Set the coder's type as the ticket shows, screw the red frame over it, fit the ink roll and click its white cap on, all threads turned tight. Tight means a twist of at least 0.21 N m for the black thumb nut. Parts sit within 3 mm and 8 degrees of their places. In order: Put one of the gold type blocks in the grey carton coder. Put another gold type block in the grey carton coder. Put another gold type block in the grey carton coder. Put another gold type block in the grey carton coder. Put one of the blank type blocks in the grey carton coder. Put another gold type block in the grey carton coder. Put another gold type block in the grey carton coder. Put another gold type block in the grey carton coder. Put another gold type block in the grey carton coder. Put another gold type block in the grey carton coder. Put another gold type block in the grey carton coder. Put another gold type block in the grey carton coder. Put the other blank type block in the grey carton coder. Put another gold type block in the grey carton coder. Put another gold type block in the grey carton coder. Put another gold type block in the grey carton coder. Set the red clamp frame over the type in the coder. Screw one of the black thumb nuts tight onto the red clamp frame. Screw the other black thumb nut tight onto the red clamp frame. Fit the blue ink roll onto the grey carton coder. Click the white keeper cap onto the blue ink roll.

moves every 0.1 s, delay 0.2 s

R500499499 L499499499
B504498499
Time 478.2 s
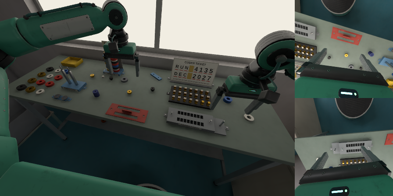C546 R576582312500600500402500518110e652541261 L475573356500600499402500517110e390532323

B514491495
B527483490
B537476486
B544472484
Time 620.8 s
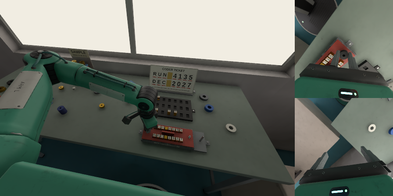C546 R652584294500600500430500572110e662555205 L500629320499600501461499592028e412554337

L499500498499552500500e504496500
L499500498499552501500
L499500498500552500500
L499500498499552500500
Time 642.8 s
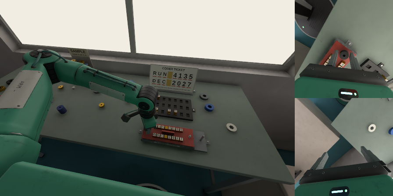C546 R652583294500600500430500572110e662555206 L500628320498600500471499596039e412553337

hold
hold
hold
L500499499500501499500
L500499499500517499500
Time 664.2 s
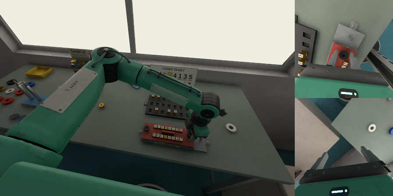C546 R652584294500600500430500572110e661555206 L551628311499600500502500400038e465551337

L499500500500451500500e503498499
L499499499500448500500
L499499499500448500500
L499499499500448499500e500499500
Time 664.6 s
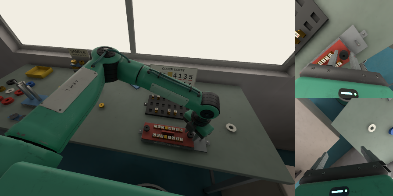C546 R652583294500600500430500572110e661555206 L551628311499600501557501418038e466551337

L499499500500448499500
L499499499500448500500
L499499499500448500500e503498499
L499499499500448500500
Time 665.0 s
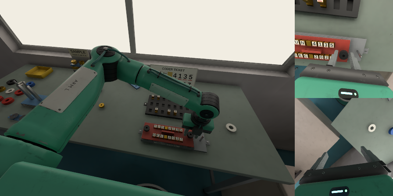C546 R652583294500600500430500572110e661555206 L551628311500600501599500483038e465550337

L499499499500448500500e503498499
L499499499500448500500
L499499499500448500500e503497499
L499499499500448499500
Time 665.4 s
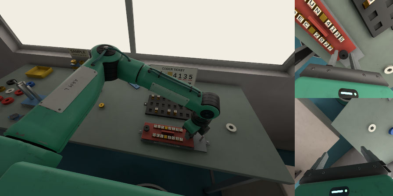C546 R652583294500600500430500572110e661555206 L551628311499600501581500559038e466549337

L499499500500448499500
L498500499500448500500e503499499
L499499499500448500500
L499499499500448500500e502496499
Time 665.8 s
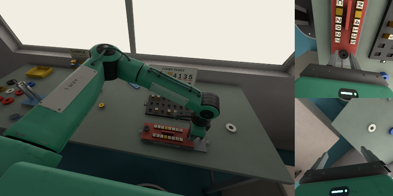C546 R652584294500600500430500572110e661555206 L551628311500600501525499597038e466549337

L499500499499448500500
L499499499500448499500e502496499
L499499499500448499500
L499499499500448500500
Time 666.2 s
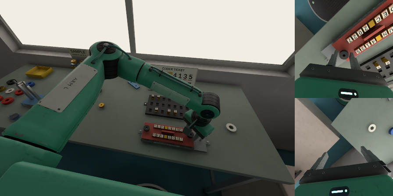C546 R652583294500600500430500572110e661555206 L551628311499600501448499586038e467547337

L499499499500448500500e502495499
L499499499500448500500
L499499499500448500500
L499500499500448499500e502497499
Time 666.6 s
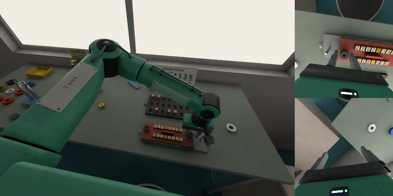C546 R652584294500600500430500572110e661555206 L551628311499600501401499513038e467545336

L499499500500448499500
L498499500500450500500e503493498
L498499499500466500500
L499499499500486500500
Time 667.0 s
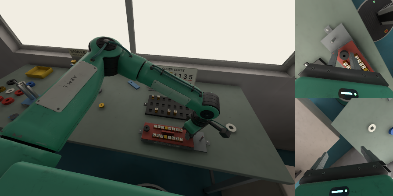C546 R652584294500600500430500572110e661555206 L551628311499600501415500447038e467543336

hold
hold
L499499499500501499487
hold
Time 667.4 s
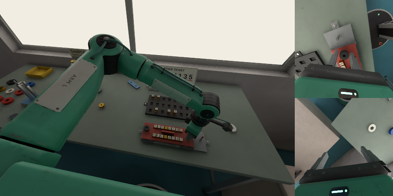C546 R652583294500600500430500572110e661555206 L551628311499600500436500423038e468541335

hold
hold
L499499500501501500495
L499499500501518500500
L499499500500539500500
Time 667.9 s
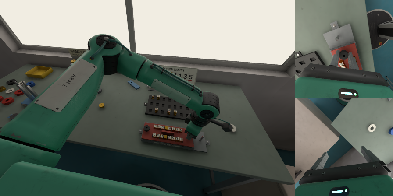C546 R652583294500600500430500572110e661555206 L551628311500600500435500424029e468542336

L499499500500549500500
L500499500500552500500e502504500
L500499500500552500500
L500499500501552500500
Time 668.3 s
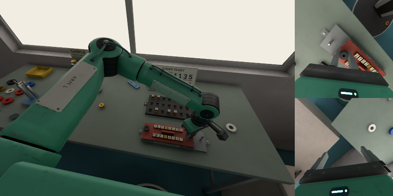C546 R652583294500600500430500572110e661555206 L551628311499600500404499472029e467544336

L500499500501552500500
L500499500500552500500e501503500
L500499500500552500500
L500499500500552500500
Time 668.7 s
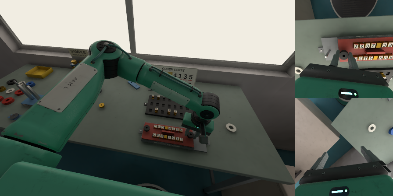C546 R652583294500600500430500572110e662555206 L551628311499600501413499549029e467546336

L500499500500552499500e501504500
L500499500500552499500
L500499500501552500500
L500499500501552500500e501503500
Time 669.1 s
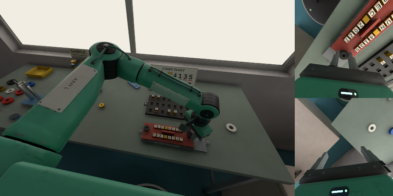C546 R652583294500600500430500572110e662555206 L551628311499600500473500596029e466547337

L500499500500552499500
L499499500500552500500
L499499500501552500500e501502500
L499499500501552500500
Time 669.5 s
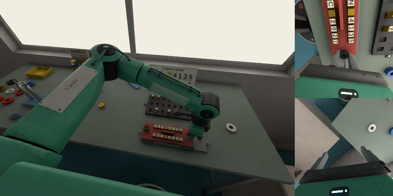C546 R652583294500600500430500572110e661555206 L551628311499600500541500591028e466549337

L499499500500552500500e500500500
L500499501500552499500
L500499501501552499500
L500499501501552499500e501503500
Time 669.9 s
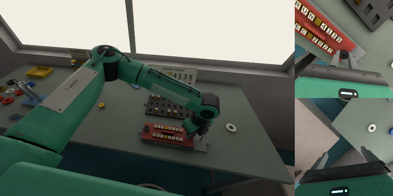C546 R652584294500600500430500572110e661555206 L551628311499600500594501535028e466550337

L500499501501552500500
L500499501501552499500
L501499501500552499500e500501500
L501499501500552500500
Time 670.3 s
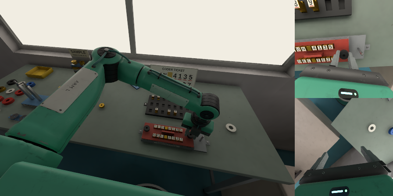C546 R652584294500600500430500572110e662555206 L551629311499600500586501449028e466551337

L501499501501552499500
L501499500501551499500e500500500
L501499500500535499500
hold
